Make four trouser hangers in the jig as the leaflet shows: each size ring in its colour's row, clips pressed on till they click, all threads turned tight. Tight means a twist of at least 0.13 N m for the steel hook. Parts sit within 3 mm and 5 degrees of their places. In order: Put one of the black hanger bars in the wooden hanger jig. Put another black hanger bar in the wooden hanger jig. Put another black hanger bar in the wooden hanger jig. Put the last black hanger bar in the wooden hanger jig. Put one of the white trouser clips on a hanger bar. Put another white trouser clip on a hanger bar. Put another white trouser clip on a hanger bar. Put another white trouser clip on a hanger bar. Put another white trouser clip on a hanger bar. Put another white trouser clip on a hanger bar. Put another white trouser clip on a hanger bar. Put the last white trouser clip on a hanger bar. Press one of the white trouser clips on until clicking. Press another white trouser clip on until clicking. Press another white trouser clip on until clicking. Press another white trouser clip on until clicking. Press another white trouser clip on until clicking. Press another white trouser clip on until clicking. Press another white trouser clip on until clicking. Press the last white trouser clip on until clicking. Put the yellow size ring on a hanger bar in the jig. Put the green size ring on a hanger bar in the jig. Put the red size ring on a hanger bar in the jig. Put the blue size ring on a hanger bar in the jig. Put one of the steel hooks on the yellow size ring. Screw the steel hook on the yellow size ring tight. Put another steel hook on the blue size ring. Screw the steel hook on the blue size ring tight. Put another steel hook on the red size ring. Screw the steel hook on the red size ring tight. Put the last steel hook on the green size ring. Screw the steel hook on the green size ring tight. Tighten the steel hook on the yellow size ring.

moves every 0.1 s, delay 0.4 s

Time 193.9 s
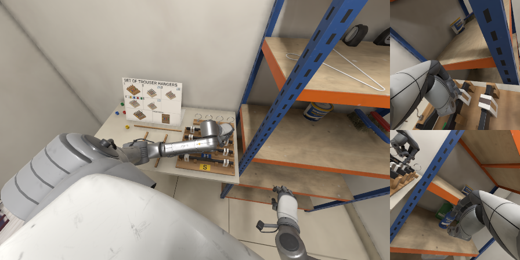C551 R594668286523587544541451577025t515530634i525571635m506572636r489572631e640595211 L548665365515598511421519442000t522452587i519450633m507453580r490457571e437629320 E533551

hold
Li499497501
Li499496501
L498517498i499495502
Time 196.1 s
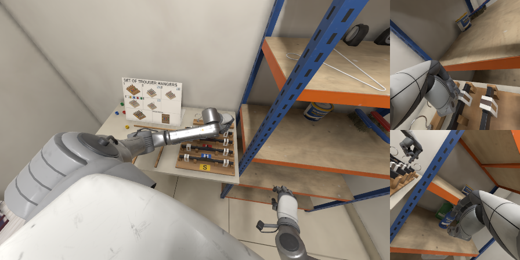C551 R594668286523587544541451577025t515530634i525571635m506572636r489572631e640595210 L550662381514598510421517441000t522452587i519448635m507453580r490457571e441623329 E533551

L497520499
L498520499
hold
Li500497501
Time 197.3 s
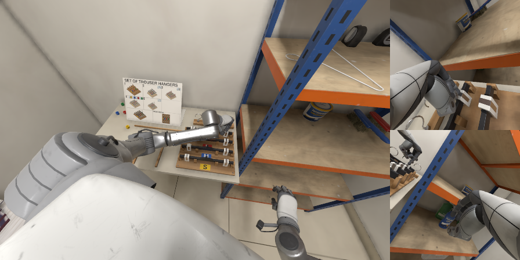C551 R594668287523587544541451577025t515530634i525571635m506572636r489572631e640595212 L551665383516598512421520442000t522452587i519450634m507453580r490457571e442623329 E533551

L498469497i500501500
L499481498
hold
hold
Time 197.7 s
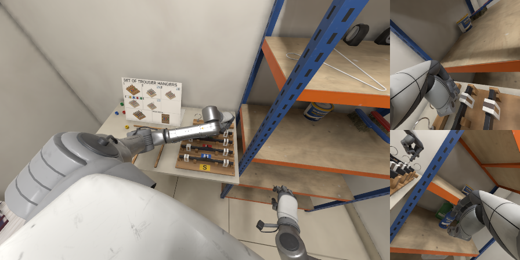C551 R594668286523587544541451577025t515530634i525571635m506572636r489572631e639595210 L550657381514598511421518441000t522452587i518447635m507453580r490457571e440621330 E533551

hold
hold
hold
hold
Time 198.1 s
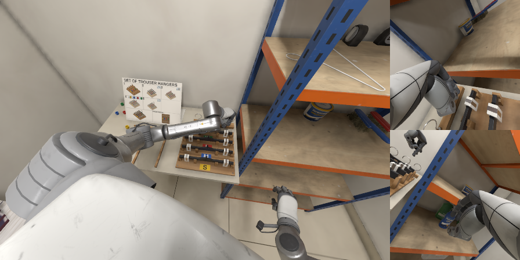C551 R594668286523587544541451577025t515530634i525571635m506572636r489572631e640595210 L550651381514598511421518441000t522452587i519448634m507453580r490457571e440619333 E533551

hold
L499500500
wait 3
Lt500500502i500497501m500500501
Lt498502518i499482504m499499512
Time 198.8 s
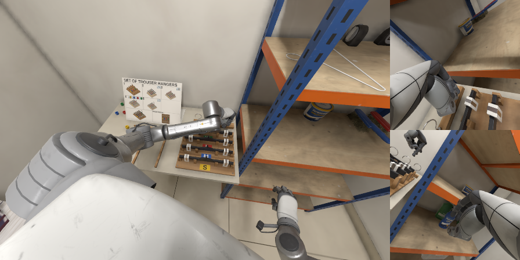C551 R594668286523587544541451577025t515530634i525571635m506572636r489572631e640595210 L550651381514598511421518441000t522452587i519448634m507453580r490457571e440619333 E533551

Lt493519541i501466505m498486536
Lt489543543i504452501m499454550
Lt489553526i507459497m501440540
Li506473495m502451518
Lt497518499m502474502
Lt499507499
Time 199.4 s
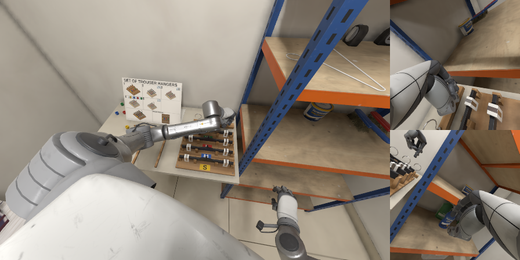C551 R594668286523587544541451577025t515530634i525571635m506572636r489572631e640595210 L550651381514598511421518441000t520455607i518431639m506452596r490457571e440619333 E533551

hold
R498501494 L491500500500498500500t501495500i501499499m500504500
R496504485 L477501502499494500500t501491500i501503499m500508500
R494507472e497506486 L462502504499491500500t502489500i501506499m500511500
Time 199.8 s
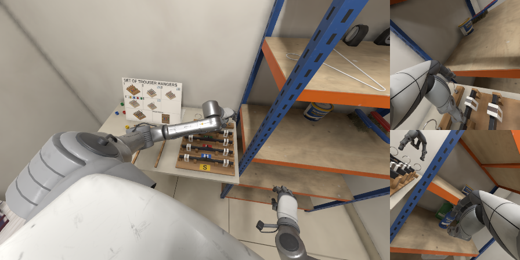C551 R594668286523587544541451577025t515530634i525571635m506572636r489572631e640595210 L550651381514598511421518441100t509507634i525392636m507390636r490457571e440619333 E533551

R491510460e497507481 L451503505499488500500t502489500i500506499m500511500
R490513452e495509476 L445503506498487501500t502489500i500507499m500511500
R490515449e494509473 L443504506498486501500t502489500i500509500m500511500
R490516448e492509473 L444504507498486501500t502489500i500510500m500511500
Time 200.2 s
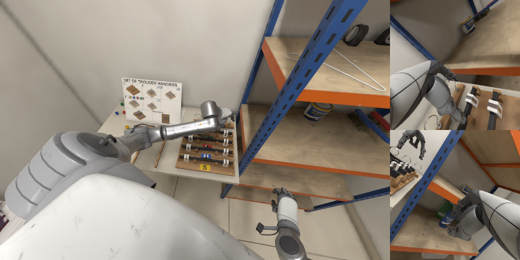C551 R593669283523587544541451577025t515530634i525571635m506572636r489572631e639596208 L546651382514598511423517438096t510504634i525393637m507392635r490457571e437619331 E533551

R489516448e490510466 L444505507498486501500t502489500i500510500m500511500
R489516448500500500500e488510460 L444506507498486501500t502490500i500511500m500511500
R490515448e488508465 L445507506498486501500t501493500i500511500m500506500e469495481
R490515447e487506465 L444507506499486501500t500499500i500505500m500505500e471493481
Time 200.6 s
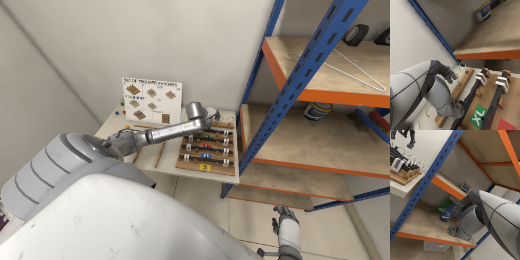C551 R590674265523587544541451577025t515530634i525571635m506572636r489572631e638599198 L524652385511599511436515425070t512490634i526403635m507406635r490457571e422620324 E533551

R489516447e485505463 L444508506499486501500t500499500i500505500m500503500
R489516448 L445508506498486501500t500498500i500502500
R490515447e484503467 L444508507498486501500t501481496i499511498m500509497r500500498
R490515448e482502466 L445508507498486501500t500500501i500502500m500501500r499500500
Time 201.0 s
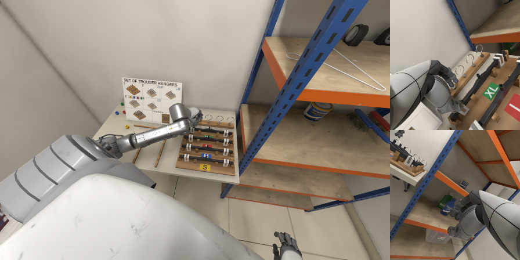C551 R585681243523587544541450576025t515530634i525571635m506572636r489572631e633603183 L500655388509599510453513413045t514478634i526417635m507419635r490457571e408619316 E533551

R490515448e482504471 L445508506499486501500t500493499i500505499m500504499
R490514452 L444508506499486501500t498508502i501496501m500496502r500500501
R492512460e484503478 L445508506498486501500
R494509469e485500479 L445508507498486501500t499506501
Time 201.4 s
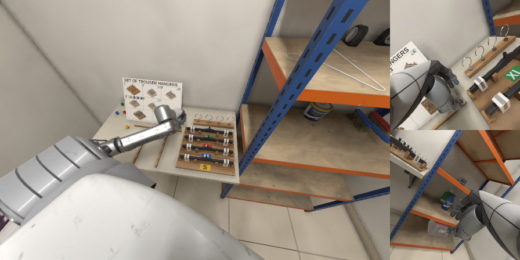C551 R581687220523587544541450576025t515530634i525571635m506572636r489572631e627605168 L476659391507599508472510405034t515473633i525423635m507423635r490457571e396616307 E533551

R496506479 L445508507499486501500i500499500
R497503488 L444508507499486501500
L445508507498486501500
R500500499 L445508507498487501500e491493493
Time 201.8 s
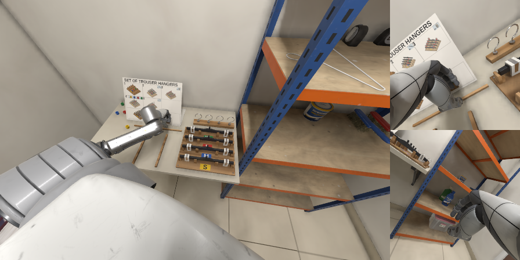C551 R577693200523587544541450576025t515530634i525571635m506572636r489572631e619606157 L453662394505600507492507401034t515474634i526424635m507423635r489457571e389613300 E533551

L445508506499487501500e492493495
L445507506499486501500e494494496
L445508506498486501500
L446508507498486501500
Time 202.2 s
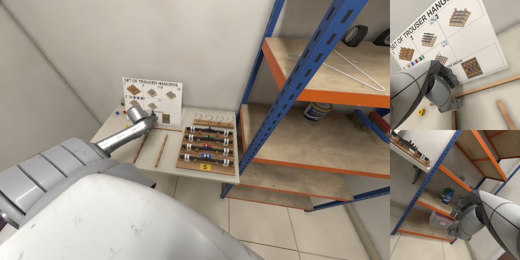C551 R576695194523587544541450576025t515530634i525571635m506572636r489572631e617607153 L429666397503600505513504401038t514476634i526423635m507422636r489457571e384611294 E533551

L446508507499486501500
L452506506499488502500
L461505504499490502500
L472503503499493501500
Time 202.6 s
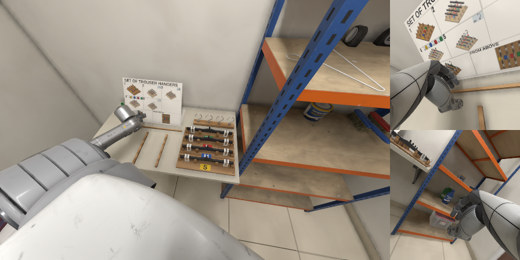C551 R576695194523587544541450577025t515530634i525571635m506572636r489572631e617607153 L405670400502600502532502405038t514476634i526423635m507422636r489457571e381608292 E533551

L482502502500495501500
L489500501500497501500
hold
hold
